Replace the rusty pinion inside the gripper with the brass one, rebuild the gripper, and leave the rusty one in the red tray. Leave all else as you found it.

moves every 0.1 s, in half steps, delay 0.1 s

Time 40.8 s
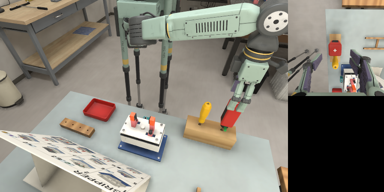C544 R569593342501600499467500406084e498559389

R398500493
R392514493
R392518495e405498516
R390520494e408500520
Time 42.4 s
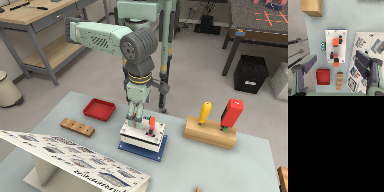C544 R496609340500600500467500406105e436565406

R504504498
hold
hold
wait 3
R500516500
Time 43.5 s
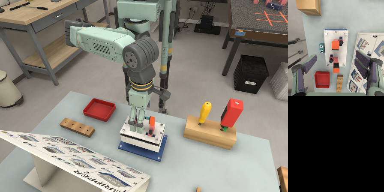C544 R497616340500600500467500405105e435568405

R500558500
R500540500
R500526500
hold
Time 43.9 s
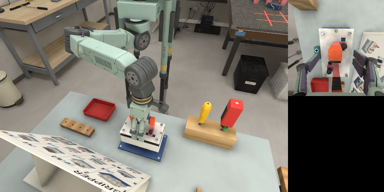C544 R496628340500600500467500405095e433574404

hold
hold
hold
R500500500500500500483
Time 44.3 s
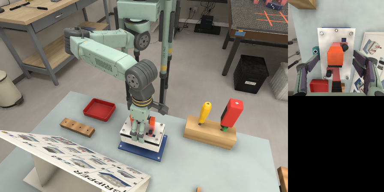C544 R496630340500600500467500405095e433574404

hold
hold
hold
hold
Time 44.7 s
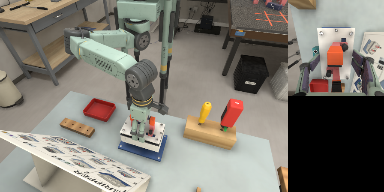C544 R496630340500600500467500405088e433574404

hold
hold
hold
R500498500
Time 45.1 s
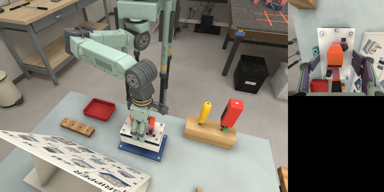C544 R496630340500600500467500405087e433574404

R500494500
R500490500
R500488500
hold
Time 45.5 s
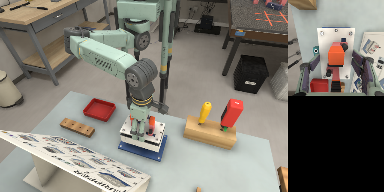C544 R496629340500600500467500405087e433574404

R500496500
R500498500
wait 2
R500484500
R500468500
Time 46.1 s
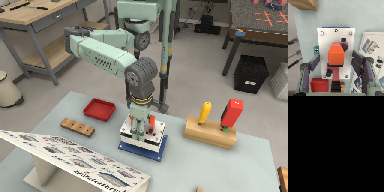C544 R496628340500600500467500405087e433573404

R500464500
R504468498
R525466488
R550460477
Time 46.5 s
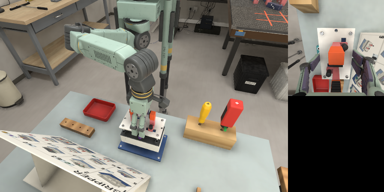C544 R497621339500600500467500406087e434571404

R577462465
R591472456
R600486449
R598500447
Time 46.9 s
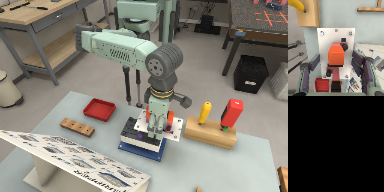C544 R513614332500600501467501405087e448568396

R594520446
R582540449
R567566458
R552588468
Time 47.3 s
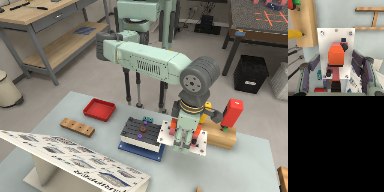C544 R531619322500600501467501405087e468571386

R536598478
R525592484
R513582491
R506570496
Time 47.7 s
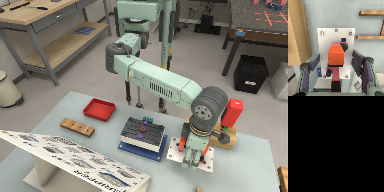C544 R538638317500600501467500405087e475581382

R500554500
R500540500
R500530500
R500522500
